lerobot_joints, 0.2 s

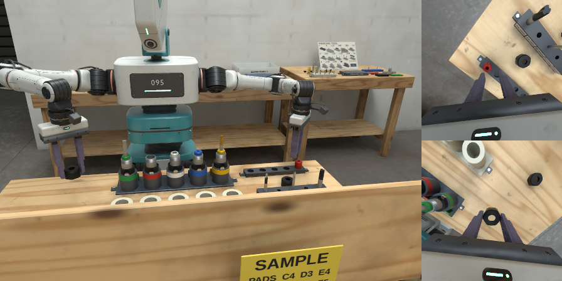R joints 112 57 -106 109 -78 89 -162, 432 -274 136, 0 0 -100, 53 -84 0, 50. L joints 120 107 -111 112 -94 100 -123, 286 531 86, 0 -1 -100, 78 -62 1, 39. Torso joints 330. Base. Camera 1347 31 611, -91 14 -39, 14 99 1
{"right_j1.pos": 112.2, "right_j2.pos": 56.8, "right_j3.pos": -106.5, "right_j4.pos": 108.6, "right_j5.pos": -78.0, "right_j6.pos": 88.5, "right_j7.pos": -162.5, "right_grip.pos": 39, "left_j1.pos": 119.6, "left_j2.pos": 106.9, "left_j3.pos": -110.6, "left_j4.pos": 111.5, "left_j5.pos": -94.3, "left_j6.pos": 100.4, "left_j7.pos": -122.9, "left_grip.pos": 30, "t1.pos": 329.6, "forward.pos": 0.0, "left.pos": 0.0, "turn_left.pos": 0.0}

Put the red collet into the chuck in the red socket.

{"right_j1.pos": 112.3, "right_j2.pos": 56.8, "right_j3.pos": -106.4, "right_j4.pos": 108.6, "right_j5.pos": -77.9, "right_j6.pos": 88.6, "right_j7.pos": -162.5, "right_grip.pos": 31, "left_j1.pos": 120.4, "left_j2.pos": 107.8, "left_j3.pos": -112.3, "left_j4.pos": 108.8, "left_j5.pos": -96.2, "left_j6.pos": 99.3, "left_j7.pos": -125.7, "left_grip.pos": 30, "t1.pos": 329.4, "forward.pos": 0.0, "left.pos": 0.0, "turn_left.pos": 0.0}
